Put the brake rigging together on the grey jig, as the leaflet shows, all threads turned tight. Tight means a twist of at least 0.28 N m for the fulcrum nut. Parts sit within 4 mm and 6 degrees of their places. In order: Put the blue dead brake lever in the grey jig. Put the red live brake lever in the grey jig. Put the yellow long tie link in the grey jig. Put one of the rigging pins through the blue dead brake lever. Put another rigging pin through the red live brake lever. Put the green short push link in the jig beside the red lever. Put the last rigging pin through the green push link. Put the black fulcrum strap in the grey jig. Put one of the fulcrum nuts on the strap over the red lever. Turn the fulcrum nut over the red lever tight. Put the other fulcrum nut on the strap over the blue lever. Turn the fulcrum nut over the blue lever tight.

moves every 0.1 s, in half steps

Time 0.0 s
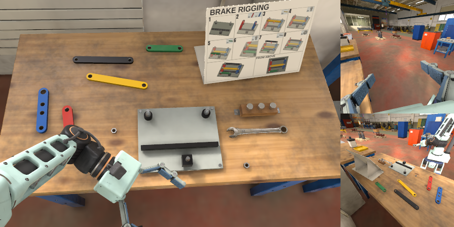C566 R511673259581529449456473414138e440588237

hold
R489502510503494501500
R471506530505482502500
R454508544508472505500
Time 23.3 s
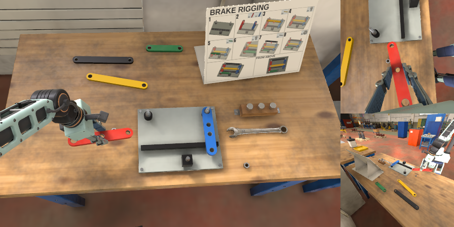C566 R457718322523597505522500402036e424597251

R529490504500536500500e486516520
R527492505502536499500e490516521
R530492502501538497500e493516522
R529492502501538497500e496518523
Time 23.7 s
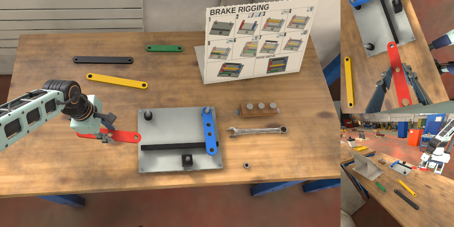C566 R463717323524597498493500400036e422600256

R529494504501538497500
R531494504499536498500
R529492504499536496500
R529494504499538496500
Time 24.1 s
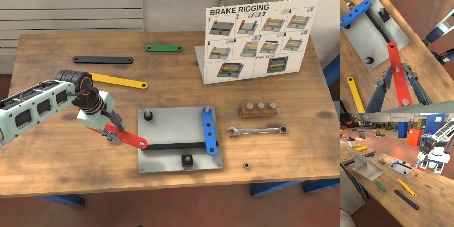C566 R470716324524597491465500406036e421605262

R529494502499538496500
R529494502498536494500
R529494504498536494500
R529494504498536494500e500532536
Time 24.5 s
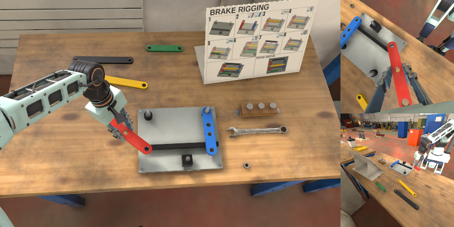C566 R476716325524595482440500420036e422610269

R529494504496536495500
R529494502496536495500
R529494502495538493500
R529494502493536494500
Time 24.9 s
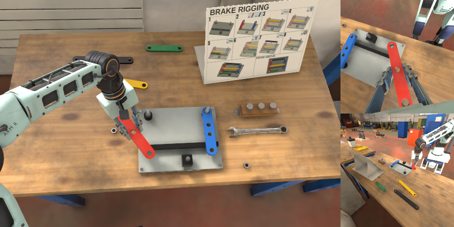C566 R482715326521594472419500441036e424618276

R527494503492536496500
R529494504492536496500
R529494502492536496500
R527494503492536495500
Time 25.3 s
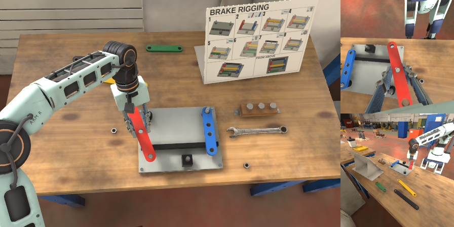C566 R489714327514591461406500466036e431626285

R527496503490536497500e540546534
R527498503490534497500
R522508503491528499500
R515516501494518500500
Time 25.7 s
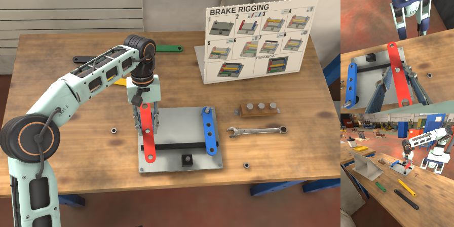C566 R494715328504587452400500491036e440635292

R506512500497510499500
hold
hold
R500496500
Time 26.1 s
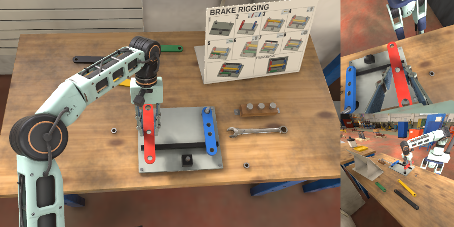C566 R495717327503587451400500495036e442637293

R501498502
R498508501
R496520499
R497522499
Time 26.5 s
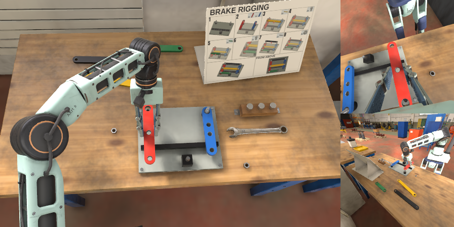C566 R495720328503587451400500495036e442638293

R500520500
R500518500
R500518500
R500518500
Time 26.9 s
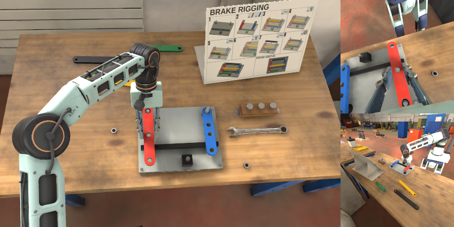C566 R495725328503587451400500495036e442640294

R500518500
R498518501
R498516501
R500508500
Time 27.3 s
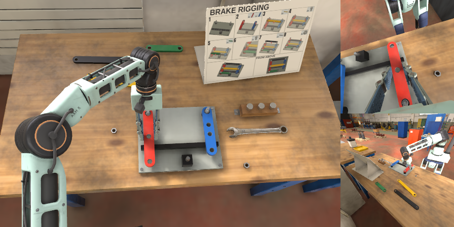C566 R494729328503587450400500495036e442643295

hold
R500498500501500502500
hold
R499502498500500500524
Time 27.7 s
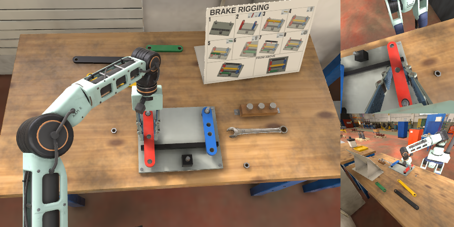C566 R495730328502587450400499495036e443643295

hold
hold
hold
hold
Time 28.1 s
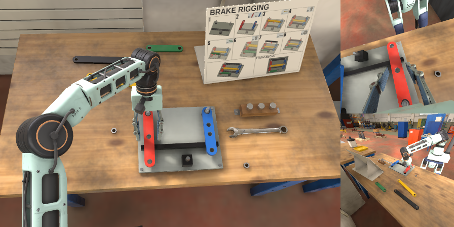C566 R494730327502587450400500495060e443643295

hold
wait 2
R498470505500496500506
R493442511498492501516e493482492
R484446521496480499500e486494497
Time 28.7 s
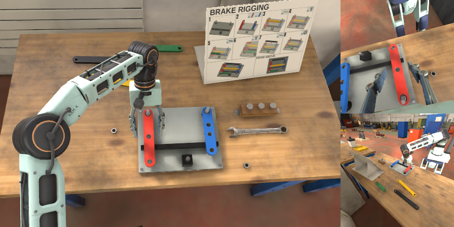C566 R494722329504587450400500490076e442641294

R478470532493468498500e481508501
R473480537493464498500e481516505
R475482537493464498500
R476484539493462498500
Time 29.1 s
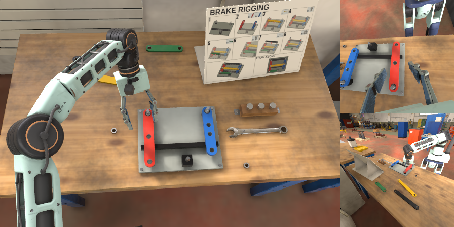C566 R488717337519584449407500464076e438643295

R474486539493464498500
R474492539494464496500
R475496537494464496500
R475502537494464496500
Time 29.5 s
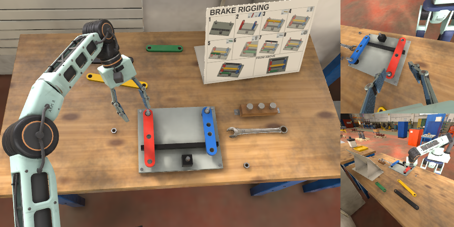C566 R483716346535581452420499440076e434647295

R476506539496464495500
R474508539496464495500
R474508539496464495500
R476510539496464495500
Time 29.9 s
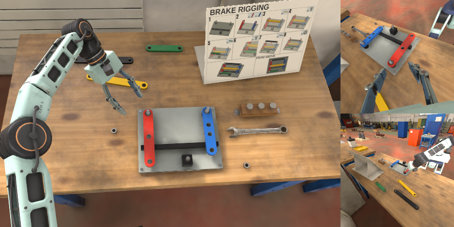C566 R477717354550578462440500420076e429651295

R476510539498462494500
R474510539498462494500
R474508539498464494500
R474510539498464494500
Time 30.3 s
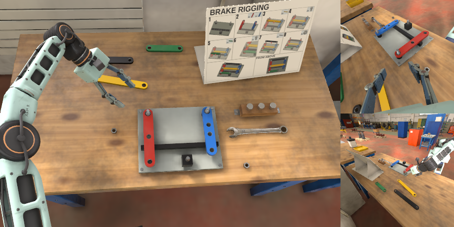C566 R472719363562574476464499407076e422653294

R474510539498462494500e457508486
R474510539499462492500e456506484
R475508541501464491500e459502481
R474508539500464494500
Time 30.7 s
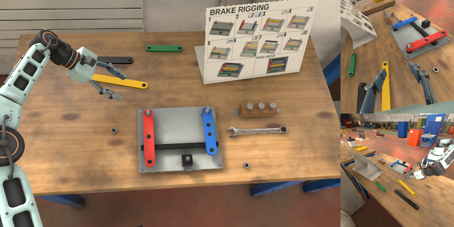C566 R466722372571571494491500400076e413655290

R472508540500462494500
R472510540502464493500
R474510539502464493500
R474510539502464495500
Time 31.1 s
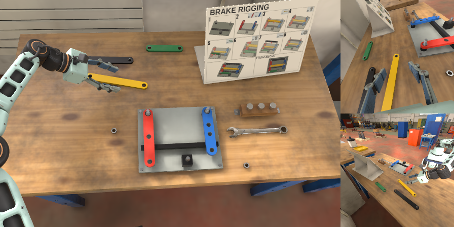C566 R461724380573567513519499402076e406654287

R473510537502464495500
R478518532502470495500
R485526523503480497500
R493520511502490499500
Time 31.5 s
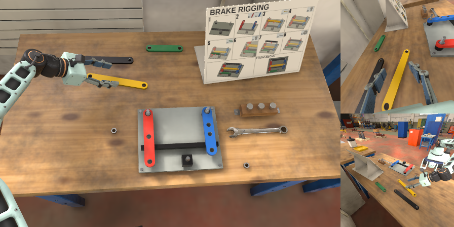C566 R456728386571565528537500407076e401654284

R497506503500496500500
hold
hold
R511524502500500500489
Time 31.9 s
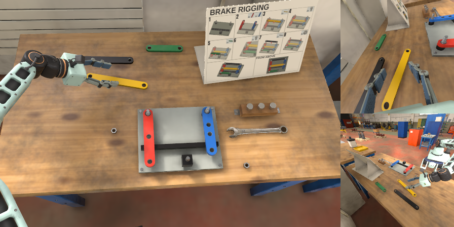C566 R456729387571565529538500408076e401654283

R521544505500500500484
R518550504
R507536502
R502520499
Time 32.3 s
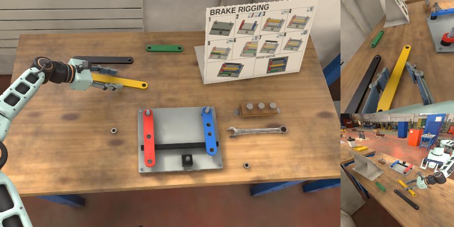C566 R459738387571564529538500407060e403660286

hold
hold
hold
R500500500500500500478
hold
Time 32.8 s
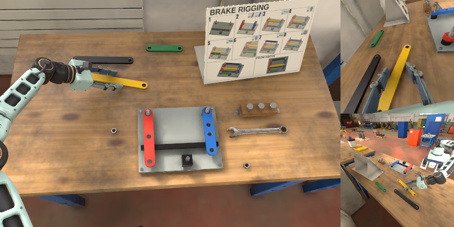C566 R460738387571564529538500407052e403660286

hold
hold
R500502500500500500500
hold
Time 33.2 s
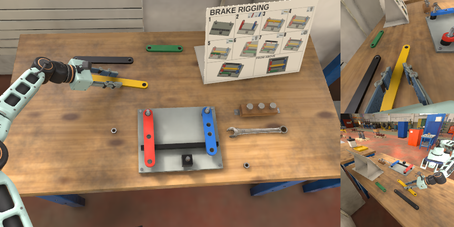C566 R459738387571564529537500407039e403660286

R500504500500494500500
R500504500500482500500
R502504499500472500500
R501504497498464501500e473462472
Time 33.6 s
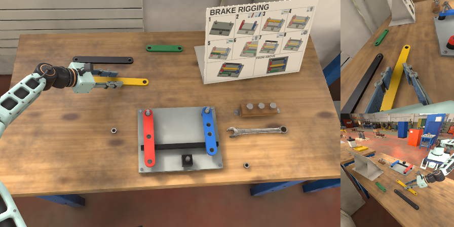C566 R460738387566564539550500414039e400656283

R501504497498462501500
R501504497500462500500
R501504497500460500500
R501504497497462499500
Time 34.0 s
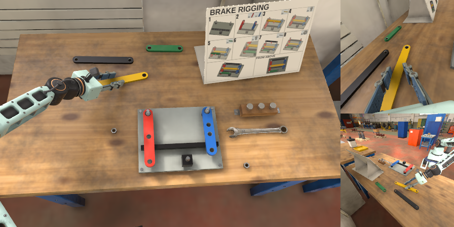C566 R460738387552564556573501432039e397647278

R501504497497468499500
R499504498497474499500
R499504498498484501500
hold
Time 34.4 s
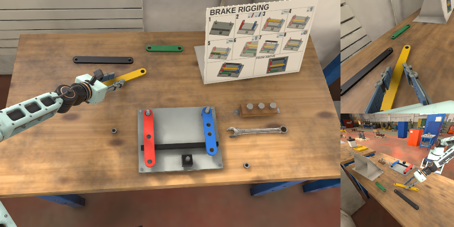C566 R460738386543564563582501443039e400641278

R499504498499496498521
R497506499499498498500
hold
R500500500
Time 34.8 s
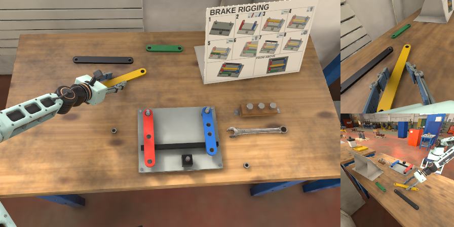C566 R460738386543564564583500444060e399642278

hold
hold
hold
hold
R499500503500510500500
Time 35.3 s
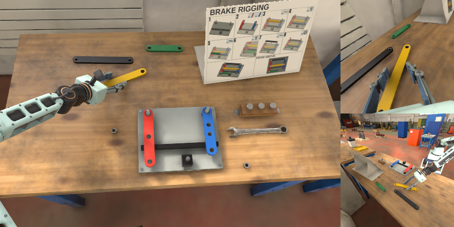C566 R461738386543564563582500443060e400641278

R499500503500520500497
R499502503500528500500
R501500502500534500496
R501500502500534500500
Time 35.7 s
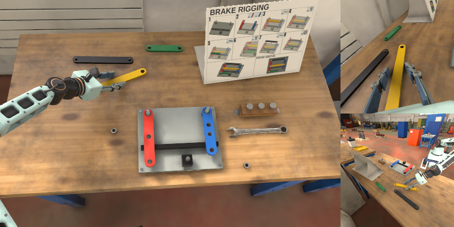C566 R460738387556564552568500427053e397647278

R499500503500534500495
R501502502500534500500
R498502501500534500496
R500500500500526500500
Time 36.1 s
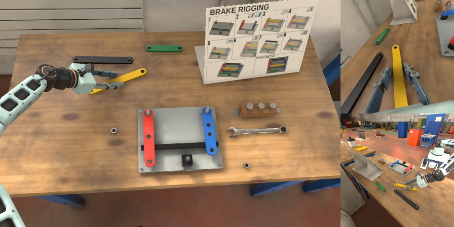C566 R460738387567564536547500412044e399656282

R500500500500518500500
R500500500500510500500
hold
hold
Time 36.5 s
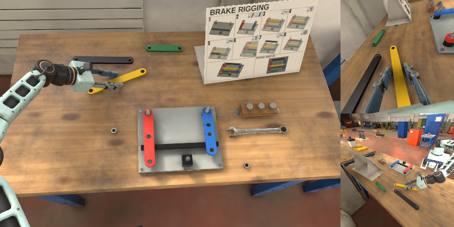C566 R460738387570564532542500409044e401659284

R500500500500498500460
R500500500500500500460
R498500501500500500460
R501500502500500500468
